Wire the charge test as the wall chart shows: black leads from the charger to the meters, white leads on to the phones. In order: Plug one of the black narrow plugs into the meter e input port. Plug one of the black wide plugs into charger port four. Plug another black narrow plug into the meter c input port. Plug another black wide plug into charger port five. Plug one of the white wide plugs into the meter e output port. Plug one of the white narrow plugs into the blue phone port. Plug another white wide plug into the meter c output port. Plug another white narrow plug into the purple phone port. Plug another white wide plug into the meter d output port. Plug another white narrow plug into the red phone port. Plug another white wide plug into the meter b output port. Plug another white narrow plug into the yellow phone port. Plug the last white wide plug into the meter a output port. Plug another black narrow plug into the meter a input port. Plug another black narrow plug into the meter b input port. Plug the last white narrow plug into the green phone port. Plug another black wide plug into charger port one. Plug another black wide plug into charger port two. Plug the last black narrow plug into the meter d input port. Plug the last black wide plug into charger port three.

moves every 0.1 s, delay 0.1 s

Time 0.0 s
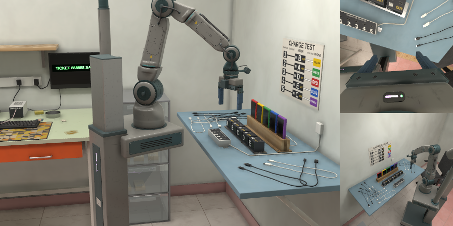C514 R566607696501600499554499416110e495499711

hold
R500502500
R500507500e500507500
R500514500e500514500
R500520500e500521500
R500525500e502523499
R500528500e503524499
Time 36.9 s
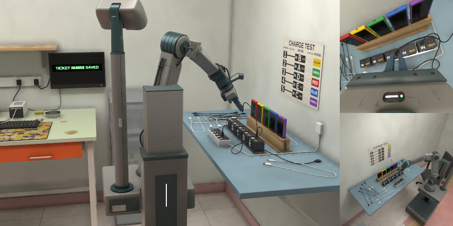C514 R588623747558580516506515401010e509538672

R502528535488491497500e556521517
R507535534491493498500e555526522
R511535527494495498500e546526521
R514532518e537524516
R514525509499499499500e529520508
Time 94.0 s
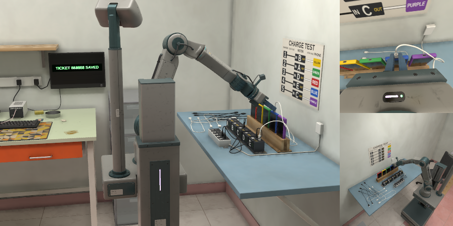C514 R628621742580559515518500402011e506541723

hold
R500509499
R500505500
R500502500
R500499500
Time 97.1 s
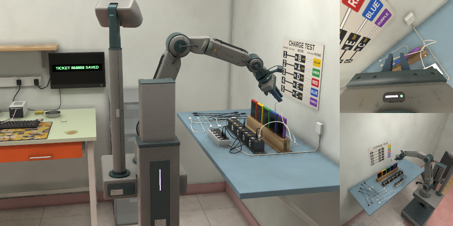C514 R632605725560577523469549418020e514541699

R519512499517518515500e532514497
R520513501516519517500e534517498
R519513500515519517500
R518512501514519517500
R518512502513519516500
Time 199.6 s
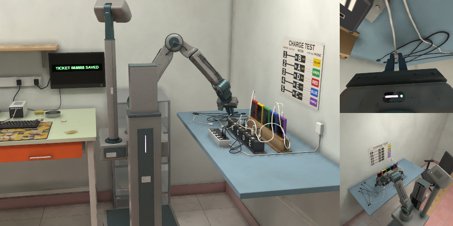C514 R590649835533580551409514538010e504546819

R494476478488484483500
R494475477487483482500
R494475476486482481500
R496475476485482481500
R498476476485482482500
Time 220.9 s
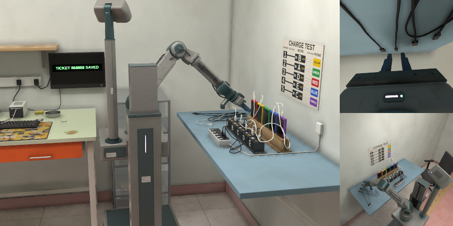C514 R622655867572565523469501595024e510562851

hold
hold
R504502501
R509504503
R516509505
R520512507
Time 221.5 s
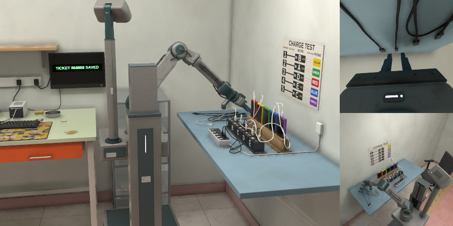C514 R625656868572565523469501595024e513564851

R517515505
R510515504
R503511502
R501506501
hold
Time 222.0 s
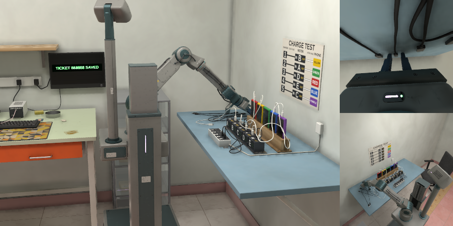C514 R630662870572565523469501595024e518570853

R500503499
hold
hold
R500503499500500501476
hold
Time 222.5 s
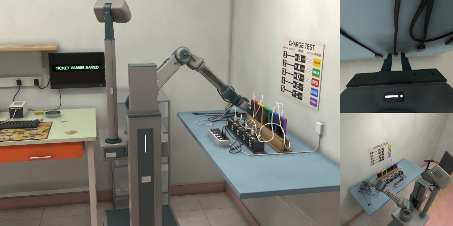C514 R630662869573565523469501595010e518570853

R499503502500499500500
hold
R500502502
R500497502500500501500
R499490502
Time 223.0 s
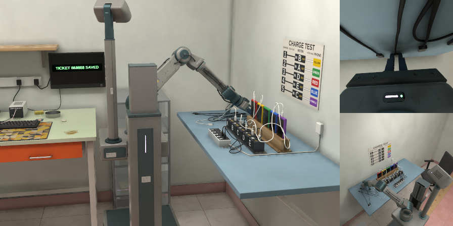C514 R630662870572565523469501595010e518570853

R498479499498498500500
R494472495495496499500
R490474492490492498500
R484481490486488497500
R481487487482484496500
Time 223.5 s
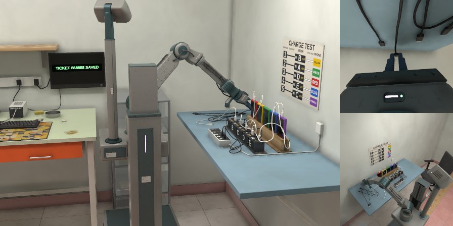C514 R626651867572566522460514590010e513561844

R478489485479481495500
R477489484478481495500
R476489484478481495500
R477489484478481495500
R477489484478480495500
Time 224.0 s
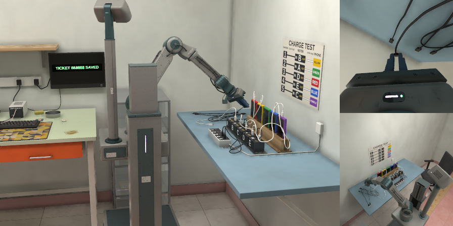C514 R615645859571568521437547562010e502554845

R478490483478480495500
R479490481478480496500
R482491480479481496500e483489494
R484492479480482496500
R485493478480481496500
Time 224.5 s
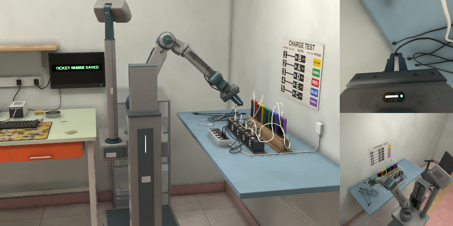C514 R605640850569570519428567516010e493548842

R486492475479480496500
R486492474479480496500
R486493476479480496500
R486493475478479496500
R486493475478479497500
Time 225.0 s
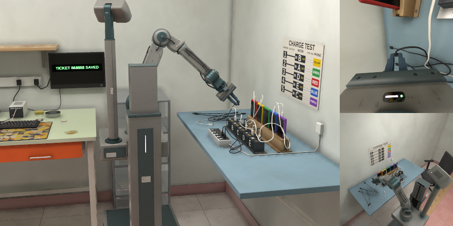C514 R598637838568571517436569466010e487543835

R486492475479480497500
R487493477481481497500
R487493476481480497500
R487494475480479497500
R486495474479479497500
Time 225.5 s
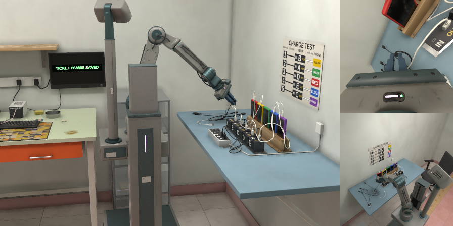C514 R591633825566573515459553425010e481539826

R487497473479479497500
R488500473479479497500
R488502473480479497500
R488503473480479497500
R489503473480479498500
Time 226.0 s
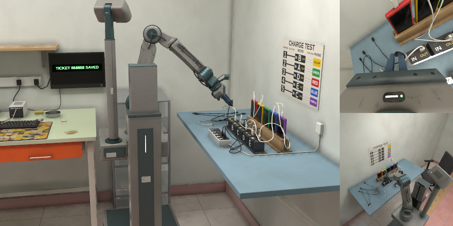C514 R585633812565575513494523403010e477536817

R492504477482481498500
R496508482485485499500
R503514489491490499500
R510519495495495499500
R512518499498498499500
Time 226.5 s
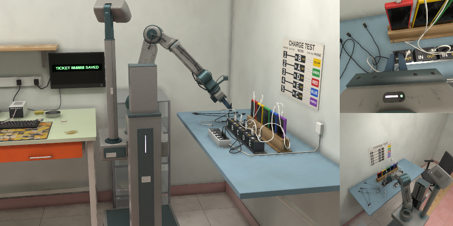C514 R585638804564576512517501401010e482538818

R509513501
R504506500
hold
R500500500
hold
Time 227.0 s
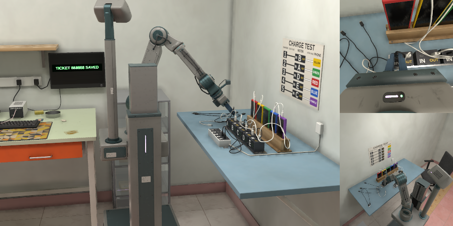C514 R587641804564576511517500402010e487539820

hold
R499503501499500500500
R498506501
R498508501
R500507500
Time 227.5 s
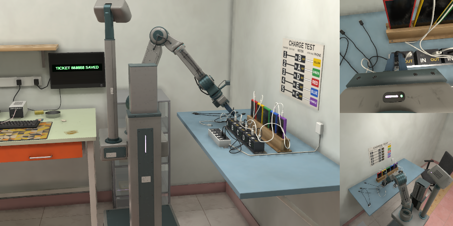C514 R586643804564576511517499402010e488540821

R500507500
R500508500
R500508500
R500508500
R500511500
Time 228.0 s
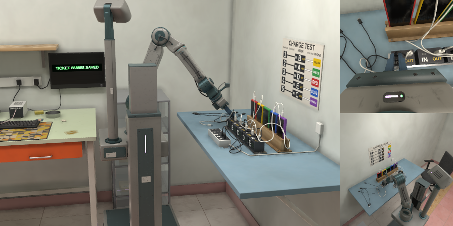C514 R586646804565575511517499402010e490541822

R500514500
R500514501
R500510501
R500506500
R500502500
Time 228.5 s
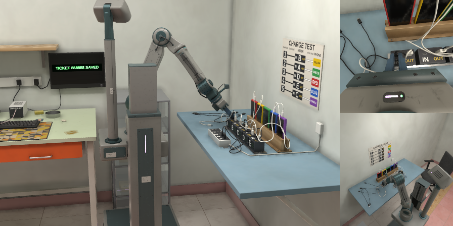C514 R587647804566574511517499402010e491541823

R500500500
R500498500
R500497500500500500500
hold
hold
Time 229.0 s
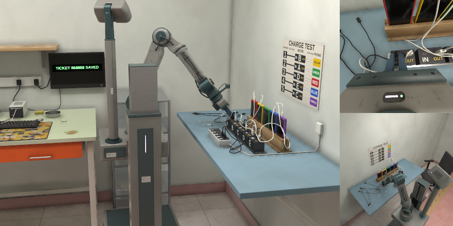C514 R587647804564576510517499402010e490541822

R499497500500500499513
hold
R499498500
hold
R500500500
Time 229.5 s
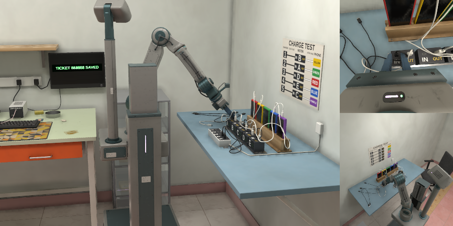C514 R587646805565575510517499402023e490541822

R496496499
R492491499
R487483498
R483476498501501500500
R483472500503502501500
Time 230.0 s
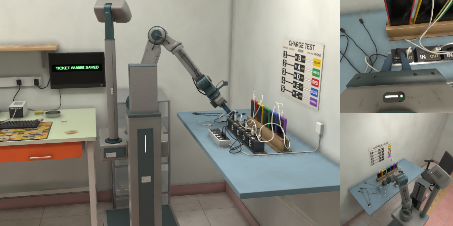C514 R582640804565575510517499401023e481537817

R487474505506505501500
R495484514511509502500
R501496521516514502500
R505504525519516502500
R507507526520517502500
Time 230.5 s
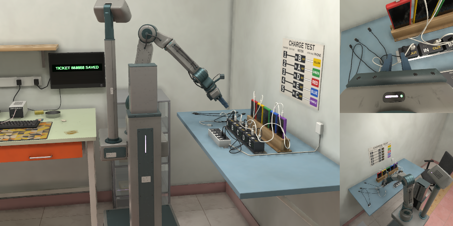C514 R580634811565574515499520402023e473535812

R507508527521517503500
R508509528522518504500
R508509528523518504500
R508508528522518504500
R507508528522517504500
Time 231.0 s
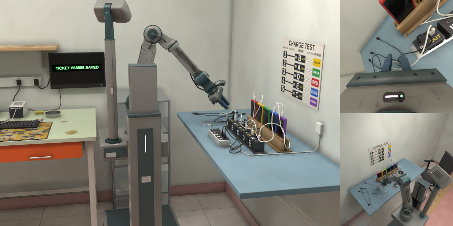C514 R583638825566571522469553421023e480537819

R507508527521516505500
R507508527522516505500
R507508528522517506500
R507508529523517506500
R508508528523517507500
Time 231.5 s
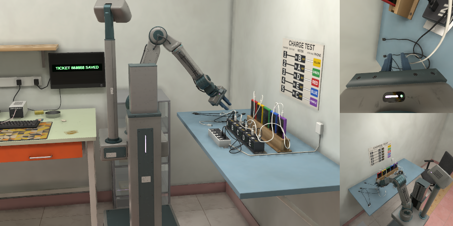C514 R587642839567568529444572459023e485540826

R507509527522516507500
R507508526521515507500
R507508527522515507500
R507508528523515508500
R507509528523516509500
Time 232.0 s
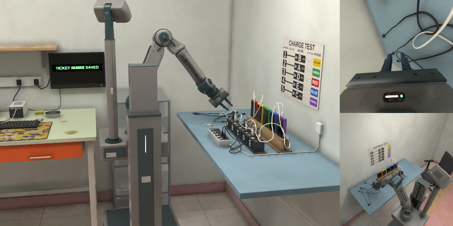C514 R590647853567564536430571505023e492544833

R507508528523515509500
R507508528522514509500
R507508527521514509500
R507508527522514510500
R507508527523514511500
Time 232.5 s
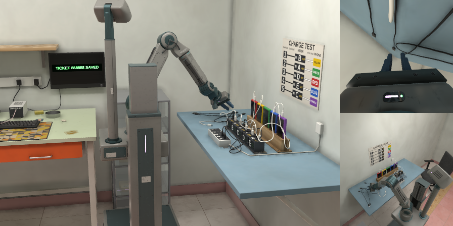C514 R594651867567560543426548548023e498548837

R507508527523514511500
R507508527522514511500
R506508527520512511500e515509502
R506507523519511510500
R505505517515508508500
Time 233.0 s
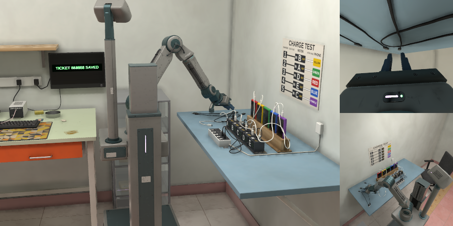C514 R597655880567556549435512575023e505553839

R502504513510506505500
R501501507505503503500
R500500502502501501500
hold
hold
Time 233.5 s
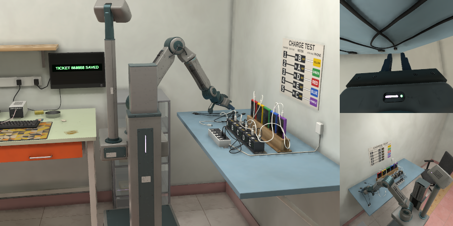C514 R598656883567554551439501579023e507554840

R500500500
R502500501
R505501503
R509503506
R513505509
R516507511500501500500
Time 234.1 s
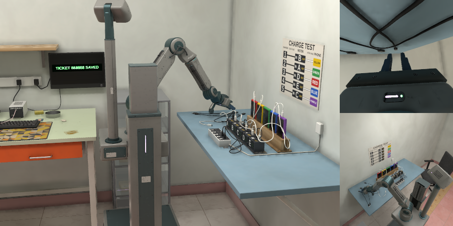C514 R601657885567555551439501579023e509556841

R515509511
R511511508
R506511504
R502509502
R500506501
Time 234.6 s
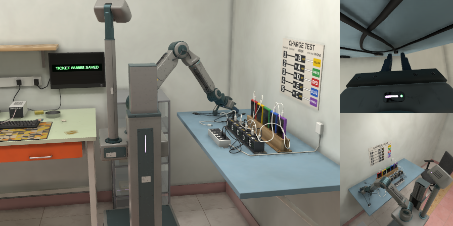C514 R606662889567555550439501580023e514561845

R500503500
hold
hold
R500503500500500500476
hold
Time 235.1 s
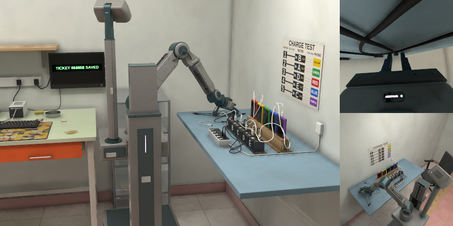C514 R606662888568554551439501580011e514562846

hold
hold
R499499501
R499494501
R499484499498499500500
R498474495497498499500
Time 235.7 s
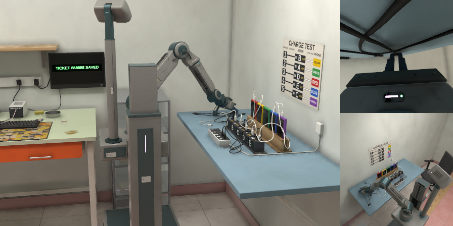C514 R606660889567554550439502579011e512560844

R494470488492495496500
R489473479486492493500
R486477471481488491500
R484480466478486491500e477479479
R484481465477486490500e477480478
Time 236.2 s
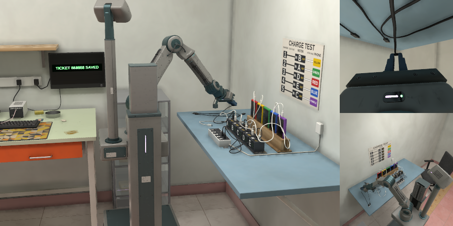C514 R601647878566559547429528565011e502550836

R483482467478486491500
R484483467479486491500
R484483465478485492500
R484484464477484492500
R486484463477483492500
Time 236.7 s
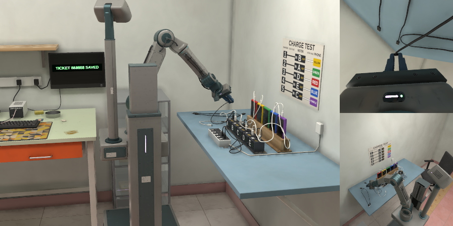C514 R593638860565565539424558529011e490541825

R489486462477483492500
R491488460477482493500
R492488460478482493500
R493488459478482494500
R492489460478482494500
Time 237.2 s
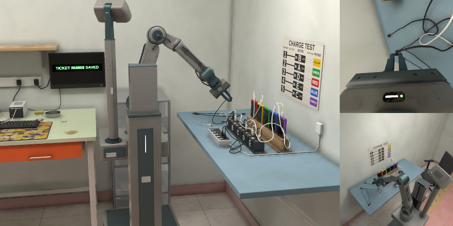C514 R588631840563571533431570481011e481537816

R492489460477481494500
R492489459478481495500
R492488459478481495500
R493490459478480496500
R495493459478480496500
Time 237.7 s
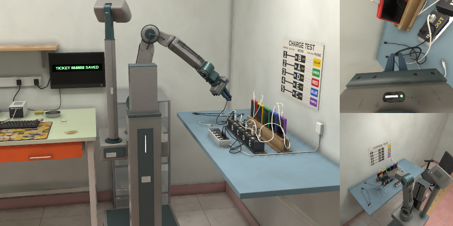C514 R584625820560576525452559435010e474535811

R498498458479480497500
R501502458479480497500
R502505459480480497500
R503506460481480498500
R503507461481480498500
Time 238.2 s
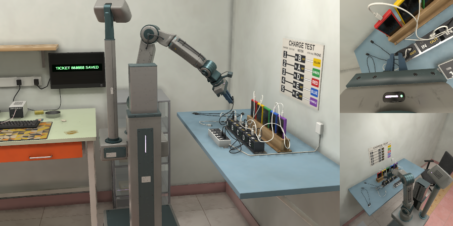C514 R584626799557580518483532407010e477536809

R503509461480480498500
R503514466481480499500
R504521472483482499500
R507526482487486500500
R511528492492492500500
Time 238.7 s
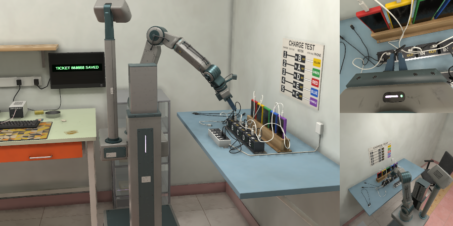C514 R587634784554584510514503401010e487539808

R512524498496496500500
R510518501
R506510501
hold
R501501500
